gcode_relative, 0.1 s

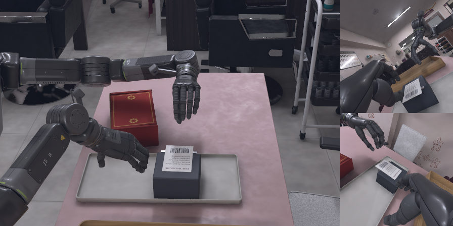R 479 -183 140, -2 29 -96, 100 8 0, 82, tips 15 -2 124, 21 95 126, 4 95 125, -13 95 122, -27 94 108. L 633 -10 151, -9 -73 -67, 5 67 -74, 24, tips 15 -27 124, 21 -66 126, 4 -66 125, -12 -67 122, -28 -69 109. Base. Camera 579 -1172 908, 2 84 -54, 100 -4 -3

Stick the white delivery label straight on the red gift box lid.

T2 G91 G1 X0.5 Y-0.9 Z0.3 A-0.4 B-0.1 C-0.3 S24.3
